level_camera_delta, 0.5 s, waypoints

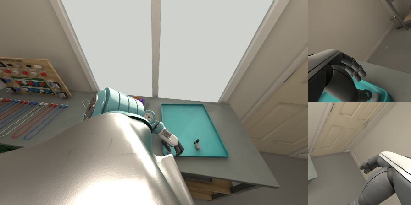R 409 73 -62, 0 100 0, 95 0 32, 96, tips 15 -12 123, 21 106 124, 4 106 125. L 99 535 226, 29 94 -18, -80 34 50, 29, tips 15 -24 125, 24 -68 125, 7 -69 126. Base. Head 71 42. Camera 578, 0 66 75, 100 0 0

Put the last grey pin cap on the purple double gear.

R500500500 L503509509500500500501t500500500i500501500m500500500 B500500500
